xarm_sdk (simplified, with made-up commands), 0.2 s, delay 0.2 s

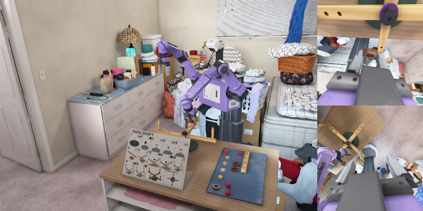R 498 -132 1338, 0 0 -100, 0 -100 0, 94. L 407 99 991, -42 -16 -89, 37 -93 0, 43. Base. Camera 1498 1486 1770, -47 -81 -34, -85 52 -6
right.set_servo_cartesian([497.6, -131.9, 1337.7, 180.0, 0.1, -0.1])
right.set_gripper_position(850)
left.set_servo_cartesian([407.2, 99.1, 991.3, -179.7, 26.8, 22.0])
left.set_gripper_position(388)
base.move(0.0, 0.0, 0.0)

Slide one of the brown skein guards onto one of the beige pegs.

right.set_servo_cartesian([497.4, -132.2, 1337.8, 180.0, 0.0, -0.1])
left.set_servo_cartesian([340.9, 25.2, 1018.3, -180.1, 26.8, 31.4])
left.set_gripper_position(287)
